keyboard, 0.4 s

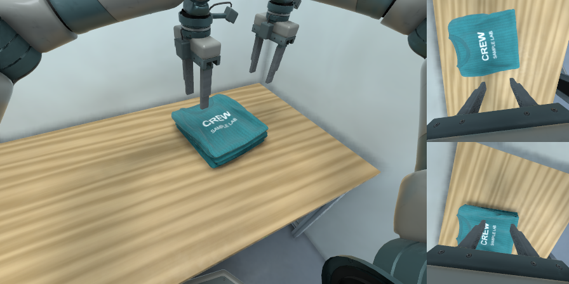R 169 266 604, -6 99 8, 58 10 -81, 71. L -49 265 448, -7 99 9, 58 11 -81, 69. Base. Head -14 45. Camera 536, 0 71 70, 100 0 0

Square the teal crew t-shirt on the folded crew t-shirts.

esc
